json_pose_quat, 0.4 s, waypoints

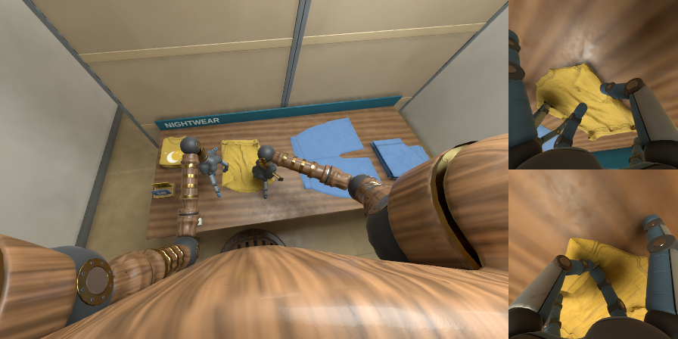R 504 -134 19, 0 0 -100, 8 100 0, 0, tips 0 -11 176, 120 0 176, 0 6 172, -116 0 177. L 548 120 100, 0 -24 -97, 0 97 -24, 42, tips 0 31 179, 145 0 158, 0 -31 179, -146 0 158. Base. Camera 98 -11 971, 44 -7 -89, -16 -99 0
{"right": {"position": [0.504, -0.134, 0.019], "rotation": [0.002, 0.042, 0.999, 0.000], "gripper": 0.000, "thumb": [0.000, -0.011, 0.176], "index": [0.120, 0.000, 0.176], "middle": [0.000, 0.006, 0.172], "ring": [-0.116, 0.000, 0.177]}, "left": {"position": [0.548, 0.120, 0.100], "rotation": [0.001, 0.000, 0.992, -0.122], "gripper": 0.042, "thumb": [0.000, 0.031, 0.179], "index": [0.145, 0.000, 0.158], "middle": [0.000, -0.031, 0.179], "ring": [-0.146, 0.000, 0.158]}, "base": [0.000, 0.000, 0.000]}

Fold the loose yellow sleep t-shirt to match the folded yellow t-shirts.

{"right": {"position": [0.503, -0.137, 0.018], "thumb": [0.000, 0.010, 0.161], "index": [0.117, 0.000, 0.176], "middle": [0.000, -0.021, 0.151]}, "left": {"index": [0.146, 0.000, 0.157], "ring": [-0.146, 0.000, 0.157]}}
